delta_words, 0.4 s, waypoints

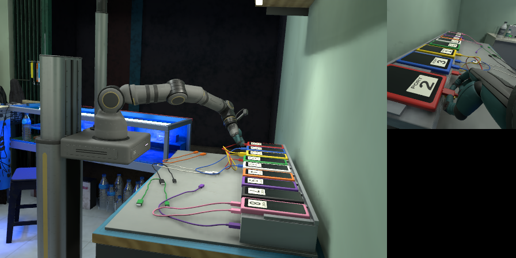R 246 329 1550, 57 81 -16, -33 5 -94, 2, tips 13 29 90, 15 48 92, 5 38 53. Base. Camera 1250, 1 17 99, 100 -6 0

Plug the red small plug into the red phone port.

R left 1 near 1 ccw 1 tipleft 1 open 4t500497500i500501500m500500500 B500500500
